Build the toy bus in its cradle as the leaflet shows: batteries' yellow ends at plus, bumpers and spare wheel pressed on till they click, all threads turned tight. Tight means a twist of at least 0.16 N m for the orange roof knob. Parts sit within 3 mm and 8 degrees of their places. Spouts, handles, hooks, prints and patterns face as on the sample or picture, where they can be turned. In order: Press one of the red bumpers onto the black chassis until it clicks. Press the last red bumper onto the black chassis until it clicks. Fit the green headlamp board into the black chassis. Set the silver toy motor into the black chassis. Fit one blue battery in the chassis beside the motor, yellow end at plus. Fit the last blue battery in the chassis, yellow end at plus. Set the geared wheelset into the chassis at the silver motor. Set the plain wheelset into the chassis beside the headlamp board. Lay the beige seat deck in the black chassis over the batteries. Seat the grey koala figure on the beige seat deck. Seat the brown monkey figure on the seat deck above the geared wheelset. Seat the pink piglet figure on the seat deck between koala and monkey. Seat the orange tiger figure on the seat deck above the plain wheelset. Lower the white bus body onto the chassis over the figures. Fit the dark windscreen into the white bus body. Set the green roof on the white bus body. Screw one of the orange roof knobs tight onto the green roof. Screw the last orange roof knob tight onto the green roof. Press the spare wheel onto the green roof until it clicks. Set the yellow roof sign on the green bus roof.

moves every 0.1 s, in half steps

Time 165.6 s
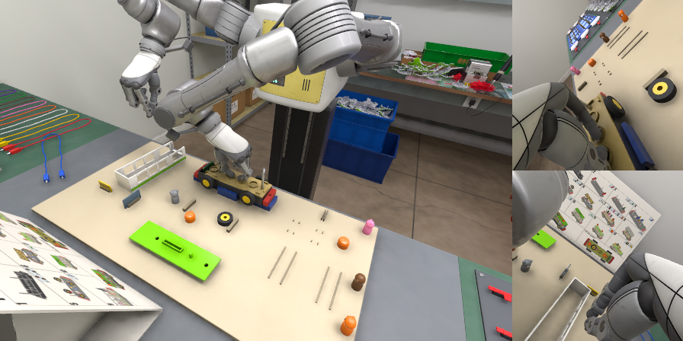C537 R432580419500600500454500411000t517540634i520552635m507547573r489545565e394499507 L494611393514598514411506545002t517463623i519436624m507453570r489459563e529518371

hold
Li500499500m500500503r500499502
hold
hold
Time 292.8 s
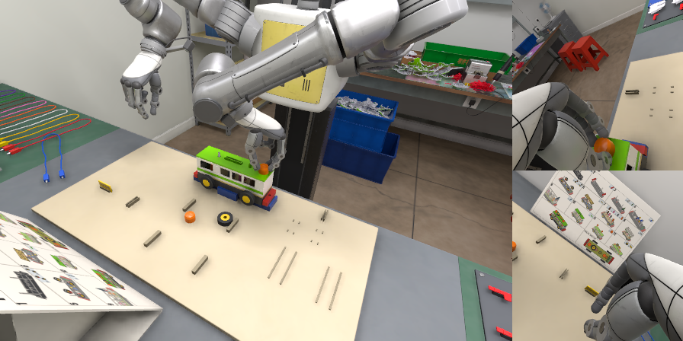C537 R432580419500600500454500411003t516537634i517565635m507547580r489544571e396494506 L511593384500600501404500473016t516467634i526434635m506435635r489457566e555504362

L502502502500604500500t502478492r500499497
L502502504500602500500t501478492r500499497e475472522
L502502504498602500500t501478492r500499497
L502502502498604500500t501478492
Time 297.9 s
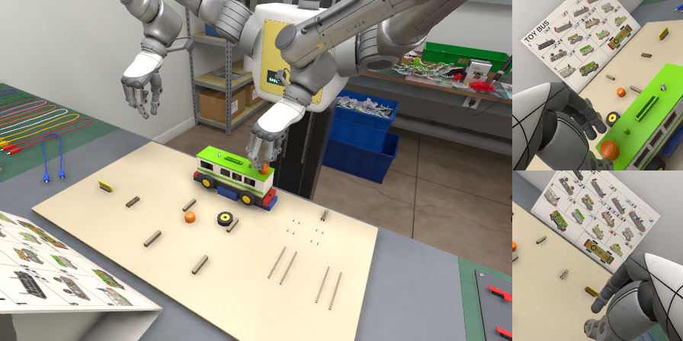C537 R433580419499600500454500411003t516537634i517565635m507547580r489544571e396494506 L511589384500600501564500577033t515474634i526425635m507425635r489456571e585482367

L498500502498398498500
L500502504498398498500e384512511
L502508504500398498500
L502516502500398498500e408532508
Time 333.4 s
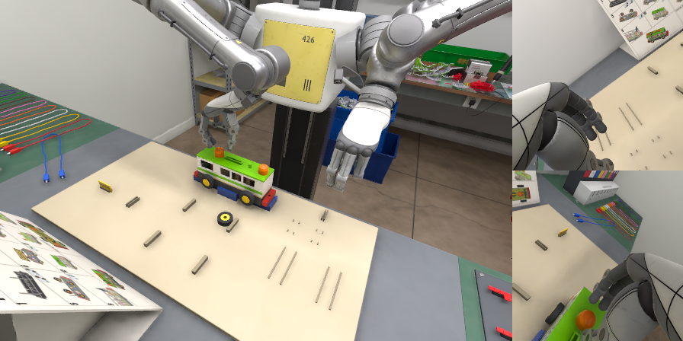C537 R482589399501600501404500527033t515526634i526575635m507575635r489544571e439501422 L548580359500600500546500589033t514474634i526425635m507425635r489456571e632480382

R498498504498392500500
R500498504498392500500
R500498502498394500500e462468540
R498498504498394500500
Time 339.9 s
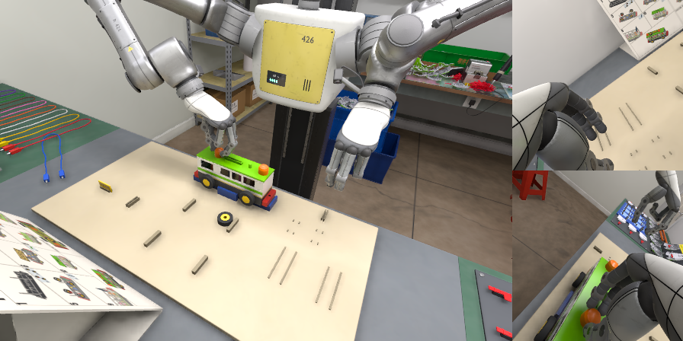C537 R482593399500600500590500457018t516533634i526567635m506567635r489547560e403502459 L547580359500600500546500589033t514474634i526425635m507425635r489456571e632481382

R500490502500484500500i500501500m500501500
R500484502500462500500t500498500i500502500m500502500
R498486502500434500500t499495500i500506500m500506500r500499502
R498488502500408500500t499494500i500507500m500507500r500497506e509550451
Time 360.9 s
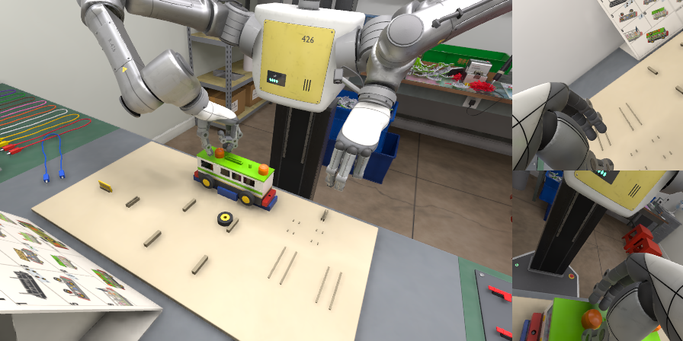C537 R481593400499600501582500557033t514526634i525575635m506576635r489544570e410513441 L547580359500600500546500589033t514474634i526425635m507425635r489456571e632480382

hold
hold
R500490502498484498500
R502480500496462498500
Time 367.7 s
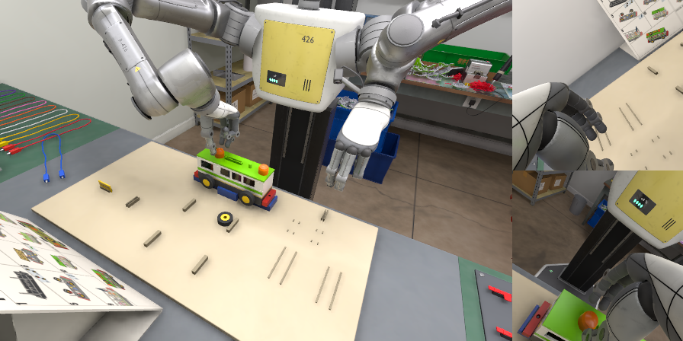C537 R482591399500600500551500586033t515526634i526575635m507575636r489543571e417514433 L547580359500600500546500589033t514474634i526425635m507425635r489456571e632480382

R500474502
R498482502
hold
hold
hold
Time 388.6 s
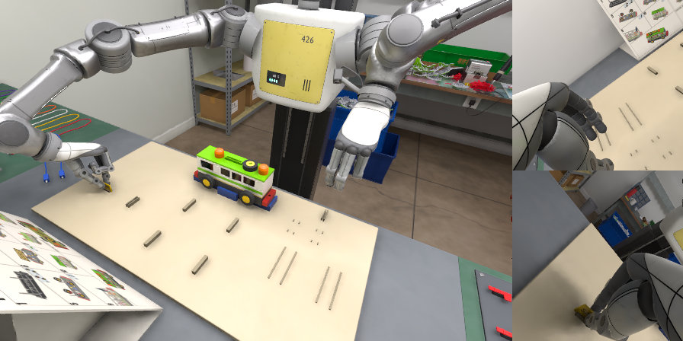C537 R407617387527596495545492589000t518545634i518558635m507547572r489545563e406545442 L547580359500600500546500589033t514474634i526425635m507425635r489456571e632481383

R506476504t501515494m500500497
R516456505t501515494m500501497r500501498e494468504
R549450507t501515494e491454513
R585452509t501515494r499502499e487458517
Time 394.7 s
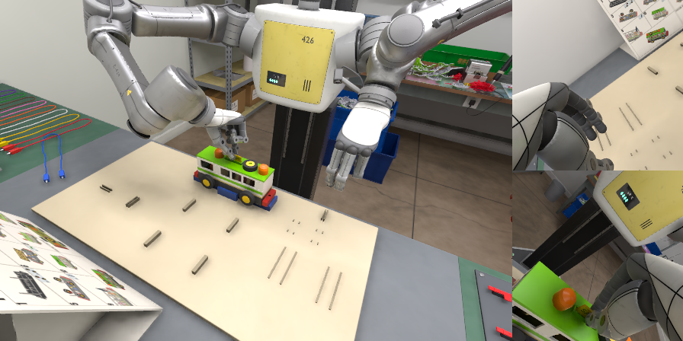C537 R491593393528596495554488583000t518545634i518558635m507549568r489547560e413527434 L547580359500600500546500589033t514474634i526425635m507425635r489456571e632481383

hold
Ri500501500
Rt500500499
Rt500498499i500502499
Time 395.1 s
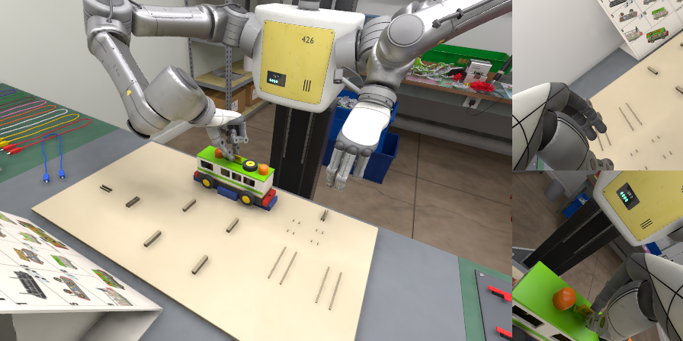C537 R491593393528596495555488583000t517543633i518561635m507549568r489547560e413527434 L547580359500600500546500589033t514474634i526425635m507425635r489456571e632481383

Rt499494500i499505499m500499503r500499503
Rt498492501i498506500m500500505r500497506
Rt499495501i499504501m500497505r500497507
Ri500500501m499499507r500498507
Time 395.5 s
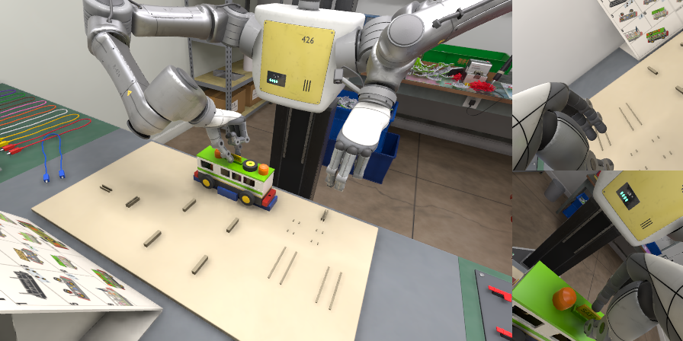C537 R491593393528596495555488583004t516537634i517567635m507547572r489544566e413528434 L547580359500600500546500589033t514474634i526425635m507425635r489456571e632481383

Rm499501505
Rm500501504r500500503
Rm500500502
R500496504m500500502r500500501
R500488504m500500502
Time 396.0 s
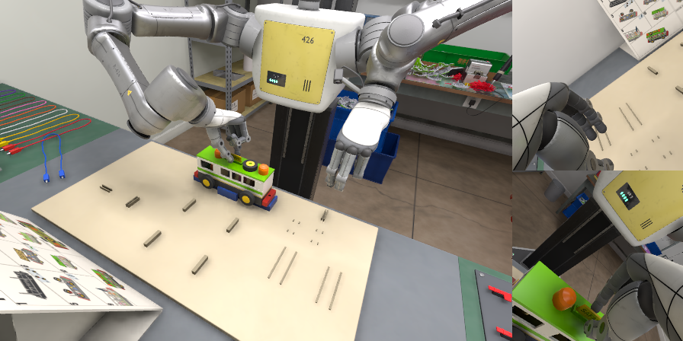C537 R491593393528596495555488583003t516536634i517565636m507547578r489544571e413527434 L547580359500600500546500589033t514474634i526425635m507425635r489456571e632481383

R500478502
R498474502e502484500
R498476504e502484500
R500484504e502490500
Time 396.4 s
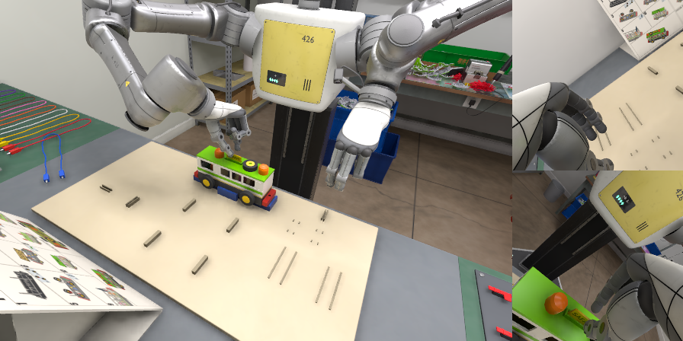C537 R491588393528596495555488583003t516536634i517565636m507547580r489543571e413524435 L547580359500600500546500589033t514474634i526425635m507425635r489456571e632480382

hold
hold
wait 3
R498498502
R496500502
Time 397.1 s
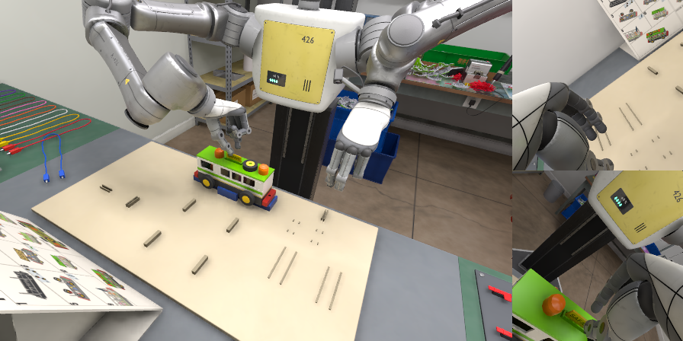C537 R491588393528596495555488583003t516536634i517565636m507547580r489543571e413523435 L547580359500600500546500589033t514474634i526425635m507425635r489456571e632481383

hold
hold
R500498504
hold
R491492509500500502500t499496500i499504500
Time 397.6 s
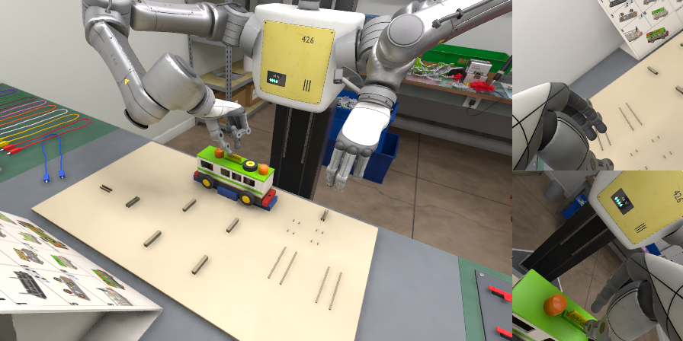C537 R491588394528596495555488583003t516536634i517565636m507547580r489543571e413524435 L547580359500600500546500589033t514474634i526425635m507425635r489456571e632481383

R473482518500500506500t499493500i499507500
R452472529501500512500t498490500i499510500
R434460538503500516500t498489500i499511500
R421452547503500520500t498489500i500511500
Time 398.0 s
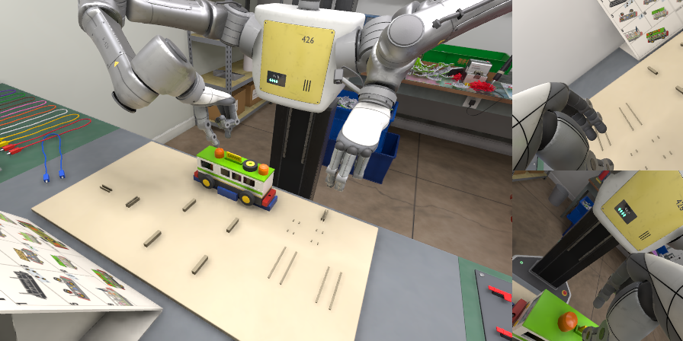C537 R481582399521598496556492583018t515526634i516575636m507547580r489543571e409517442 L547580359500600500546500589033t514474634i526425635m507425635r489456571e632481383

R413448551503500522500t498489500i500511500
R415448549505500522500t498490500i500510500
R421452545505500520500e485452551
R436470538505500518500e490466539
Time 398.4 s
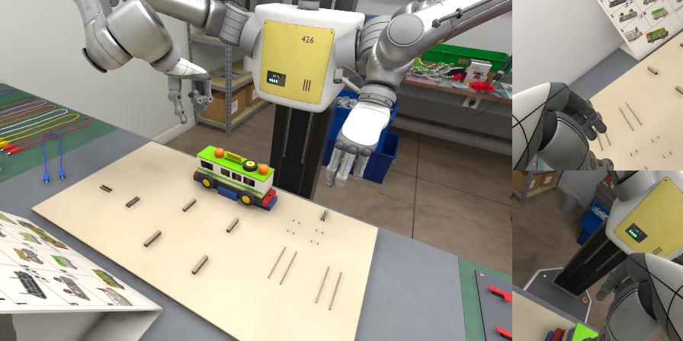C537 R463572409506600498557498582037t513514634i516588636m507547580r489543571e403506455 L547580359500600500546500589033t514474634i526425635m507425635r489456571e632481383

R459498525503498512500
R479512513502498506500
hold
hold
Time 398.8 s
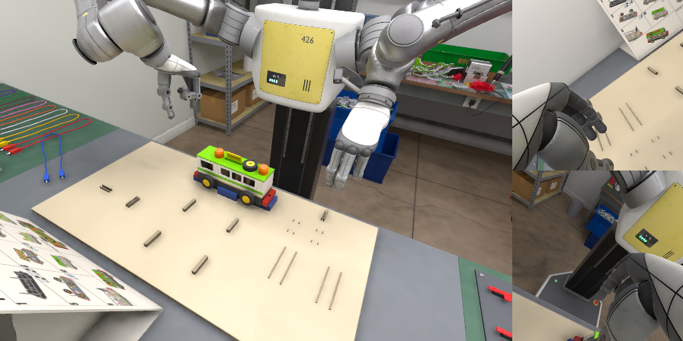C537 R457572412501600500556500583038t512513634i516588636m507547580r489543571e402505459 L547580359500600500546500589033t514474634i526425635m507425635r489456571e632481383

hold
hold
hold
hold
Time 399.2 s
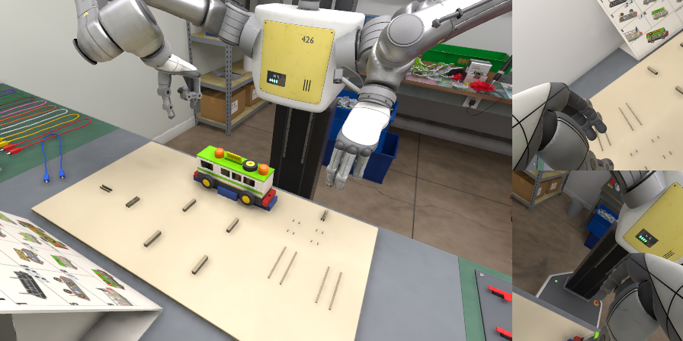C537 R457572412500600500556500583038t512513634i516588636m507547580r489543571e402505458 L547580359500600500546500589033t514474634i526425635m507425635r489456571e632481383

hold
hold
hold
hold
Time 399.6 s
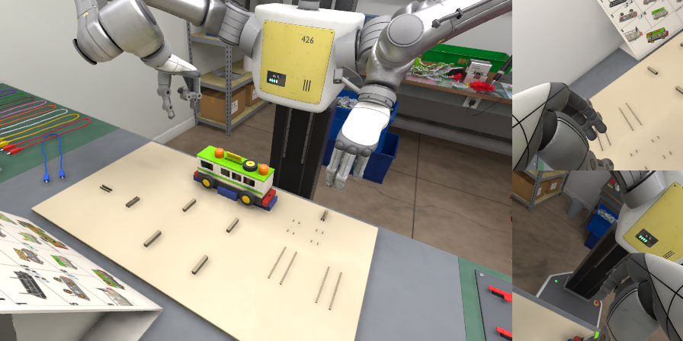C537 R457572412500600500556500583038t512513634i516588636m507547580r489543571e402505458 L547580359500600500546500589033t514474634i526425635m507425635r489456571e632481383

done
